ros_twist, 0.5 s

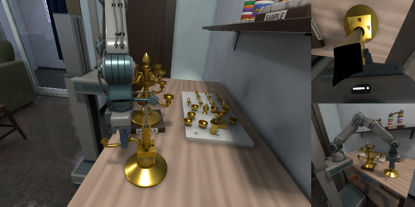R 313 -539 122, 1 -1 -100, 22 -97 2, 11. Base. Camera 439 -885 439, -9 89 -45, 99 12 3

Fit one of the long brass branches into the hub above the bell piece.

twist: {linear: {x: 0.001, y: 0.002, z: -0.002}, angular: {x: 0.00, y: 0.00, z: 0.00}}
gripper: {position: 0.025}
cmd_vel: {linear: {x: 0.000, y: 0.000}, angular: {z: 0.000}}
